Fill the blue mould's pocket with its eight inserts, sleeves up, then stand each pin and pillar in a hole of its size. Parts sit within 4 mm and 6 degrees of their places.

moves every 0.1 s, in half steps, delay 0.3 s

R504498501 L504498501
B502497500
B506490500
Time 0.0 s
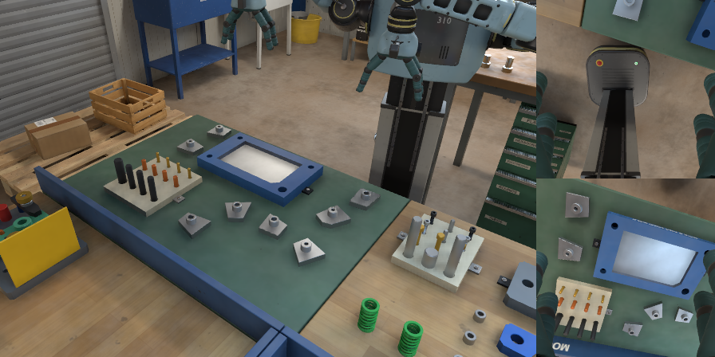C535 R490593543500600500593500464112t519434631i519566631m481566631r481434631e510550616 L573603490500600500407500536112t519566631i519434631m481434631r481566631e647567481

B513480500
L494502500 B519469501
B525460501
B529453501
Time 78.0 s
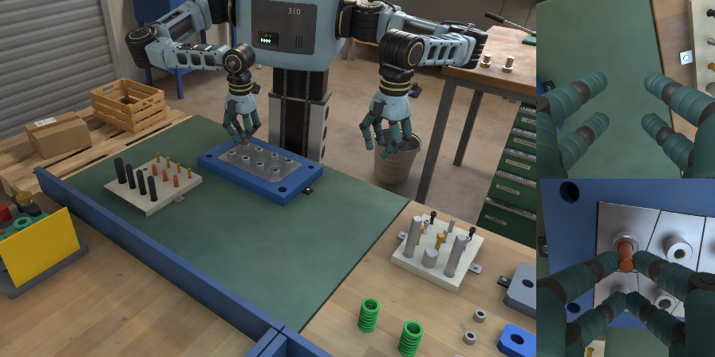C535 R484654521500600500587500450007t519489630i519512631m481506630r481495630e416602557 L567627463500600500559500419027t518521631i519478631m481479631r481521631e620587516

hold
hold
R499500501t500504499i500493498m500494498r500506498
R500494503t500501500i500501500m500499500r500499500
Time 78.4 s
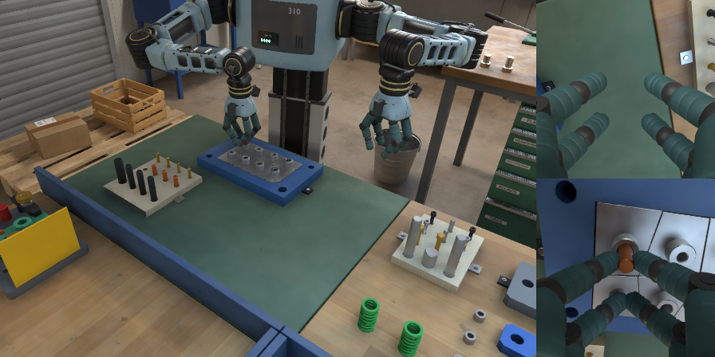C535 R484655520500600500587500450007t519489630i519512631m481506630r481495630e417603557 L567627463500600500559500419027t518521631i519478631m481479631r481521631e620587516

R500480503t500498500i500502500m500502500r500498500
R500468503t500496500i500504500m500504500r500496500
R496470502
R489480498t500498500i500501500m500505500r500494500
R464492486m500505500r500494500
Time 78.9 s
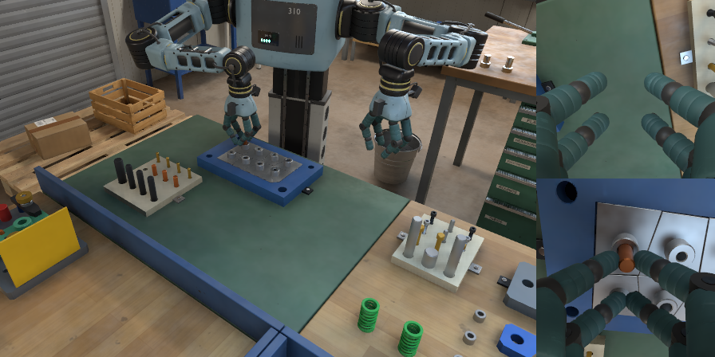C535 R484654520500600500587500450010t519488631i519514631m481507631r481493631e417603557 L567627463500600500559500419027t518521631i519478631m481479631r481521631e620587516

R435498473
R399500456m500503500r500497500
R373498446
R359498438r500499500
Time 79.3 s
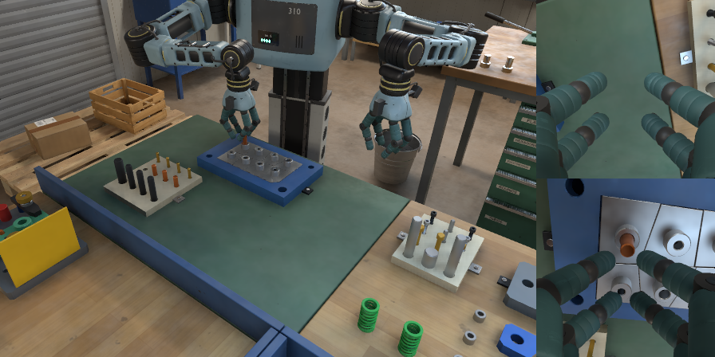C535 R482650519500600500587500450015t519485631i519516631m481512631r481488631e415601557 L567627463500600500559500419027t518521631i519478631m481479631r481521631e620587516

R354498437t500499500
R356498435
R356500435e488484513
R363502439e496486502
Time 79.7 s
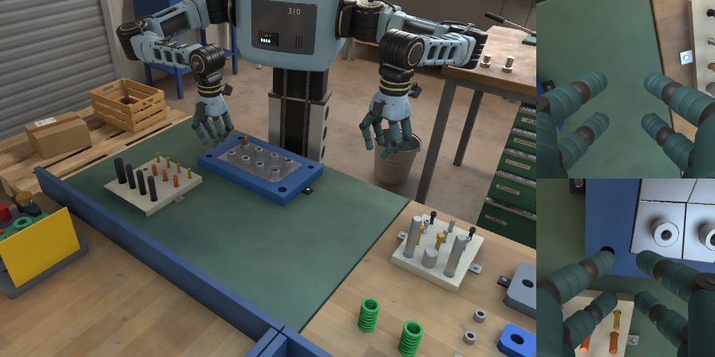C535 R462650510501600500587499450015t519485631i519516631m481515631r481485631e408599564 L567627463500600500559500419027t518521631i519478631m481479631r481521631e620587516

R375508444e504490490
R406530460e508502488
R439552474
R471560490
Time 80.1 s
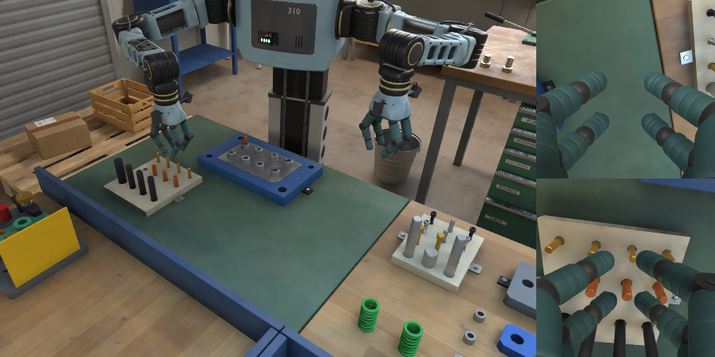C535 R437650498501600501587499450015t519484631i519516631m481515631r481485631e405597567 L567627463500600500559500419027t518521631i519478631m481479631r481521631e620587516

R491552498
R499532501
R501514501
hold
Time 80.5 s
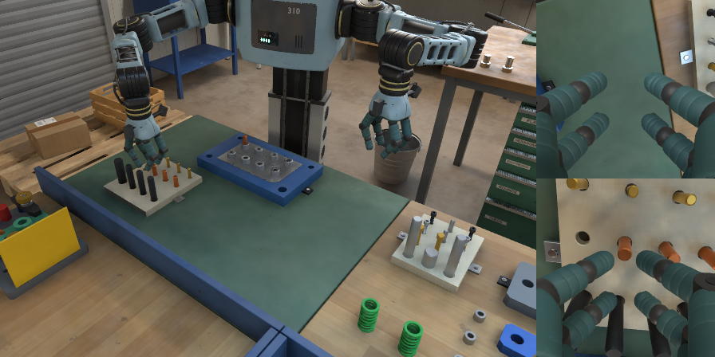C535 R424658491501600500587499450015t519484631i519516631m481515631r481485631e407598566 L567627463500600500559500419027t518521631i519478631m481479631r481521631e620587516

hold
hold
Rt500505500i500495500m500496500r500504500
R502500504
